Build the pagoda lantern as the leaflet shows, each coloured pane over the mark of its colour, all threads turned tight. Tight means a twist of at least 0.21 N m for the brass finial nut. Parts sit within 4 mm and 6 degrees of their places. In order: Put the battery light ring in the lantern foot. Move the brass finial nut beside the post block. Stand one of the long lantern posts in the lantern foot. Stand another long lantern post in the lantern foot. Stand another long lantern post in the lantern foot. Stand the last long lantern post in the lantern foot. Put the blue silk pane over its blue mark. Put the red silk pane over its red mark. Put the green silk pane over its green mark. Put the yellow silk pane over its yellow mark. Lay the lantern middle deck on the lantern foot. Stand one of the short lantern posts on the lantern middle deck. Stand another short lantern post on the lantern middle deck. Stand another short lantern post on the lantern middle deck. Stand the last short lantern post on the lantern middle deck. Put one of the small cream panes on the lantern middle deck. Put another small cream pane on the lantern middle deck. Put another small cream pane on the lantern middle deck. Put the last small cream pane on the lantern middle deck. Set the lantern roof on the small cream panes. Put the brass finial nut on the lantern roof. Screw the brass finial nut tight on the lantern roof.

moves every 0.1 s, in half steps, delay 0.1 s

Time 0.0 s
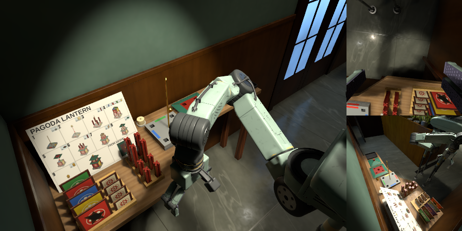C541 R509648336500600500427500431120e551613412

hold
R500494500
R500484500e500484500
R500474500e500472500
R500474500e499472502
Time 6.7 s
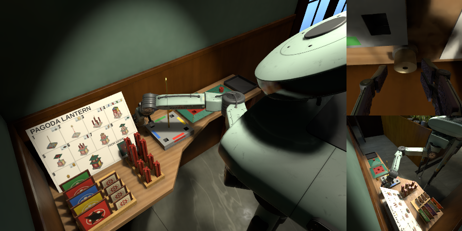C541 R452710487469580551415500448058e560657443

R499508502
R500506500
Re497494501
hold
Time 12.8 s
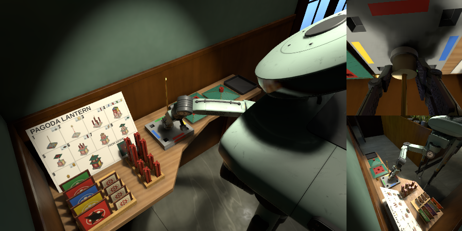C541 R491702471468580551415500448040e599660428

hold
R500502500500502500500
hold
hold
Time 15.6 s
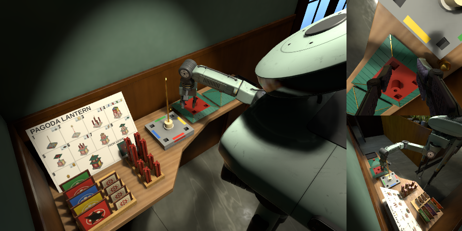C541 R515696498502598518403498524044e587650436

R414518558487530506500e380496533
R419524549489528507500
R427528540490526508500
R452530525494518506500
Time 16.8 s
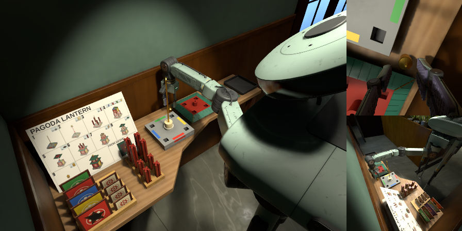C541 R492706513498600502416497554044e551652444

R498546499
R500534500
R500520500500500500473
R500510500e500498500
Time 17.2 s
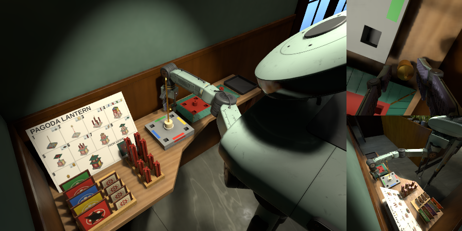C541 R491715513498600501414497552044e551657443

R500506500
R500502500
hold
hold
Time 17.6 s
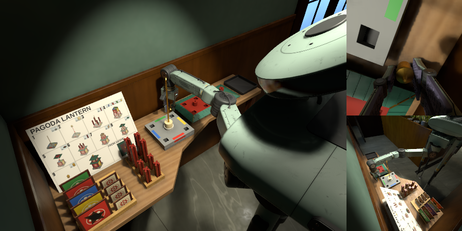C541 R491717513498600501414497552028e551657443

hold
hold
R500486500500498500500
R501468498500496500500
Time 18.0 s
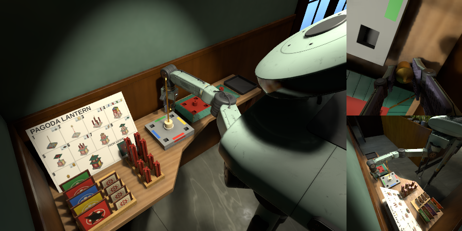C541 R491717513498600501414497552028e551657443

R506438494500488500500
R513416487500478500500
R530422469500474500500e557464499
R545442448498472499500
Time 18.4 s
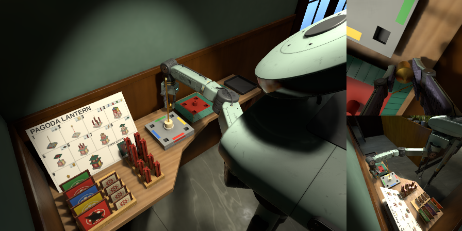C541 R492705512498600502410497544028e554652444

R558476430498472499500
R562498416498474499500
R560508408496474500500e597522470
R552508401496470500500e591516466
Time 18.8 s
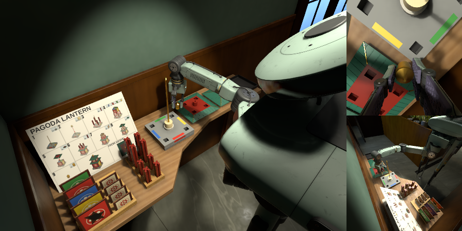C541 R502698500498600502404497526028e575652440

R541508396497468498500e582500465
R530510395497468498500e572488466
R516510388497468498500e558494469
R500510388497468498500e537510478
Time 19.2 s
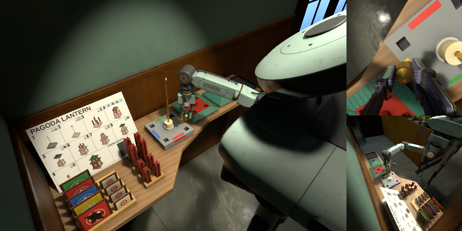C541 R513700476498600502400498501028e593653433

R482512389497466498500e519512488
R469510395497468498500e497510501
R454510398498470499500e478506513
R443508405498470499500e463504522
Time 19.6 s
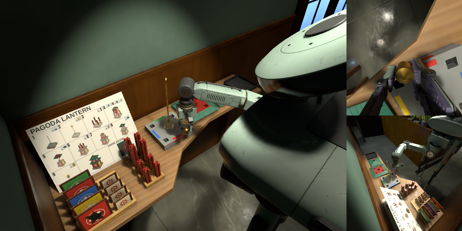C541 R511702452499600501403499477028e598654430

R433508409498470499500e442504531
R428510415497472501500e429508532
R430522426497474501500e429512530
R436536436500474500500e433518525
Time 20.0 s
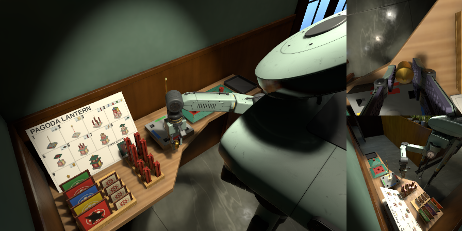C541 R497704432500600500410500457028e587655436

R457548458500476500500e452524513
R479550480499482502500e480524502
R494538494e499518497
R501524498
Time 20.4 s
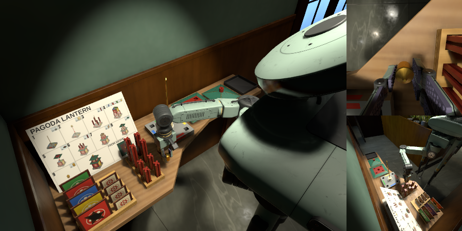C541 R488713423500600500419500442028e576659439

R500512500
hold
hold
R500502500500500500516
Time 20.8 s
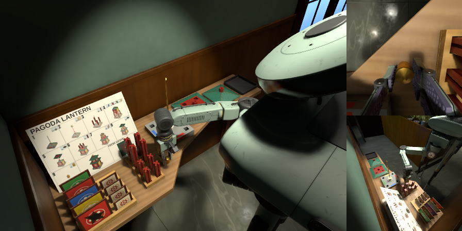C541 R488717422500600500419500441028e576661439

hold
hold
hold
hold
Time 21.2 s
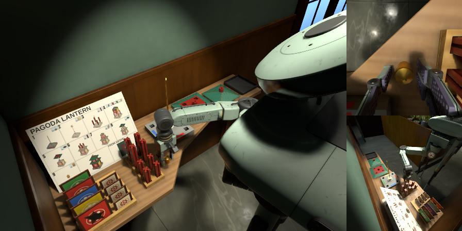C541 R488717422500600500419500441044e577661439

hold
R502494501
R500482500
R500460500
R500438500
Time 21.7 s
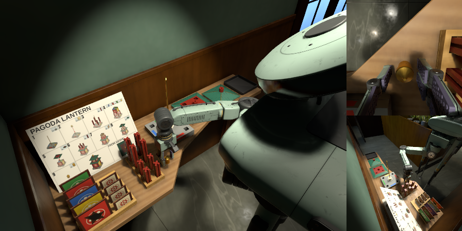C541 R488715422500600500419500441044e577661439

R500420500e493448508
R497406501e495410509
R491398504
R483400506e480408502
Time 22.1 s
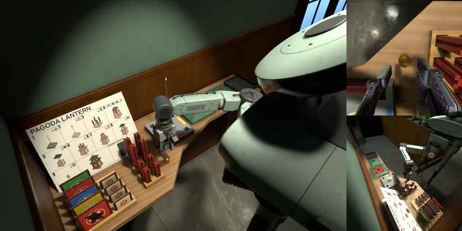C541 R488698422500600500419500441044e576648440

R469406509e468402499
R450414514500502500500e450426502
R430432519500502500494e429452506
R416460524
